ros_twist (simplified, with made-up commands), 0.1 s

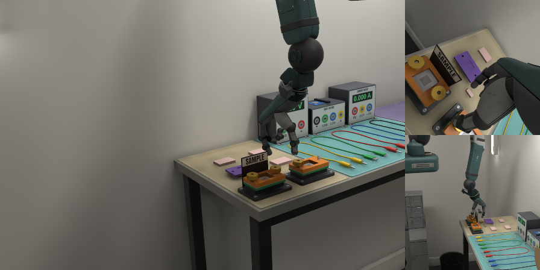R 412 56 77, -21 -6 -98, 96 16 -22, 40, tips 15 9 124, 16 84 125, 7 44 74. Camera -325 759 430, 80 -52 -29, -56 -82 -8

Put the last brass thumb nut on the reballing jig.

twist: {linear: {x: 0.020, y: 0.019, z: -0.002}, angular: {x: -0.25, y: 0.28, z: 0.62}}
gripper: {position: 0.040}
thumb: {thumb_x: 0.000, thumb_y: 0.000, thumb_z: 0.000}
index: {index_x: 0.000, index_y: 0.000, index_z: 0.000}
middle: {middle_x: 0.000, middle_y: 0.000, middle_z: 0.000}
